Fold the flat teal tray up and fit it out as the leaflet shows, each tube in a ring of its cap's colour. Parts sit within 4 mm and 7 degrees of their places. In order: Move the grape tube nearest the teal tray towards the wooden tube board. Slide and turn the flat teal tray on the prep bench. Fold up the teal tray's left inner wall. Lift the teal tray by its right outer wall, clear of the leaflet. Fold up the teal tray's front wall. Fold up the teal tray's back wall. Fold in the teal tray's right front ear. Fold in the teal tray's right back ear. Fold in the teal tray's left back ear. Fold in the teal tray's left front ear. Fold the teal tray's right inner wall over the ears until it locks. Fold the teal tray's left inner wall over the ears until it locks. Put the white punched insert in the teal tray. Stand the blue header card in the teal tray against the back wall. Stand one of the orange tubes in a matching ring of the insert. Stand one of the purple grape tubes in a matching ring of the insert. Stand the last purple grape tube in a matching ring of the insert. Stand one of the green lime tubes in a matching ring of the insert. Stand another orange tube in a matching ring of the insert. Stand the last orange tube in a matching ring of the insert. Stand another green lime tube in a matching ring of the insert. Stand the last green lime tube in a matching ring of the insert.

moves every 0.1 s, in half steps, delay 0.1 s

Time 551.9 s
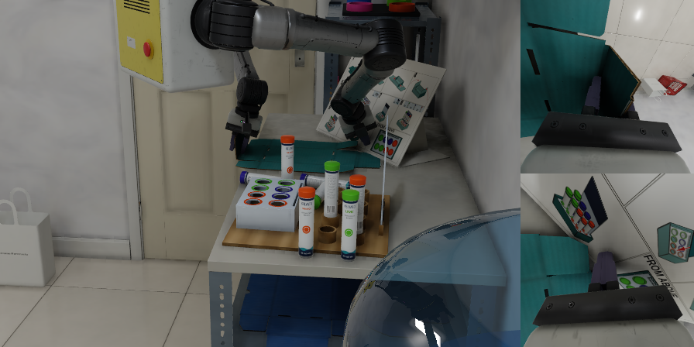C520 R577660762539580546591459495000e572575675 L480665754476597504404476513031e469582821

hold
hold
hold
L488502500501496506500
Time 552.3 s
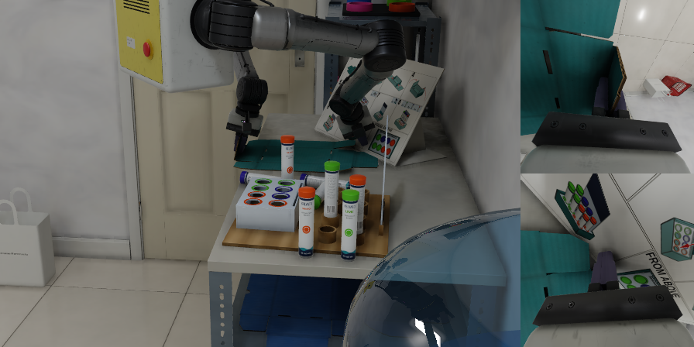C520 R575660762537580547591460496000e572575676 L483665754478597503404478515004e469582821

hold
hold
hold
hold
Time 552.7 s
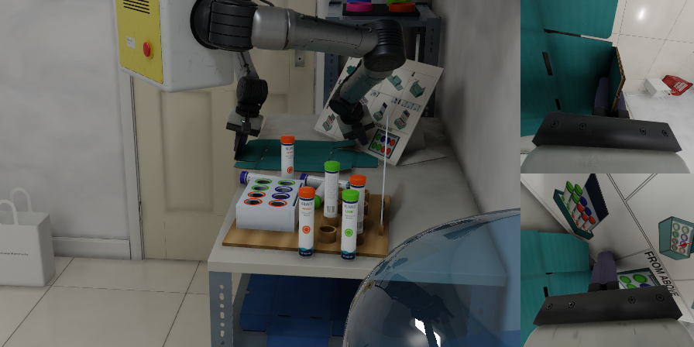C520 R576660762538580547591459496000e572575676 L483665754478597503404478515003e469582821

hold
hold
hold
hold
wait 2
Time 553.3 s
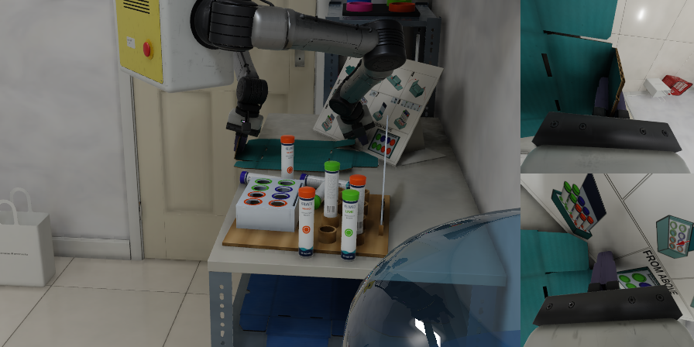C520 R576660762538580547591459496000e572575676 L483665754478597503404478515003e469582821

hold
L488502504503494507500
R510500504 L489504521504500512500
R507496511498504496500 L493506542506506520500
R506490520 L499508558506510525500
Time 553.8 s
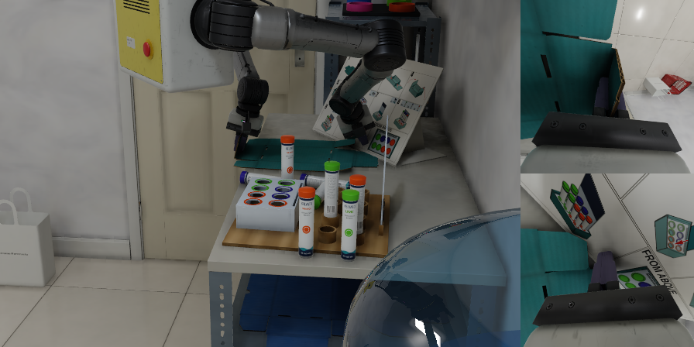C520 R576660763538580547591459496000e572575677 L483665757474596505405473518003e470580821

R505486526498502496500 L503508568506514528500e490500505
R502480534498500496500 L509504569508516526500e490502505
R497482543497498493500 L512502568507516523500
R498488548497500493500e477492549 L516500569508516521500
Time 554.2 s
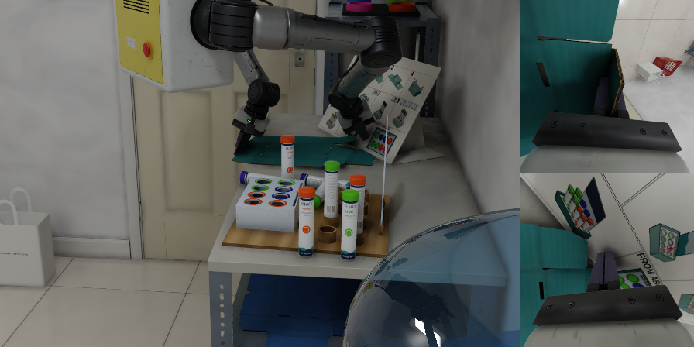C520 R577657769541580545590456496000e569573683 L484666771458590513414456525003e468579822

R499496551497500493500 L518500570508516521500
R501500552495498492500 L518500570508516521500e502506497
R503502552495498492500 L519502568509514520500e497514498
R506500551497500493500 L517502567506514513500
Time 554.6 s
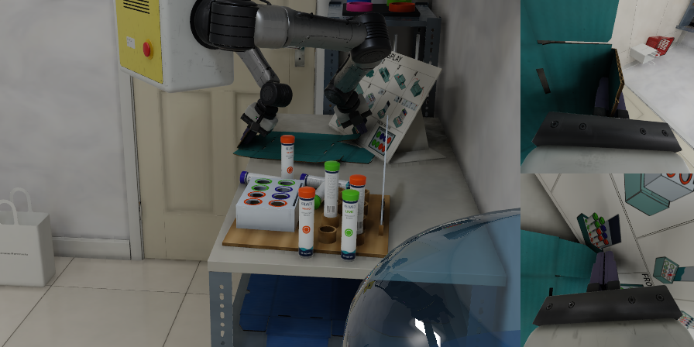C520 R577656780545579543587451499000e562574694 L488666786447581523425442532003e469579822

R510500549497500493500 L523502566503516507500
R516498550496500491500 L524502567502516501500
R519500545496498491500 L524502567502516501500
R527502536497498493500e469532523 L524502567500516500500e487502506
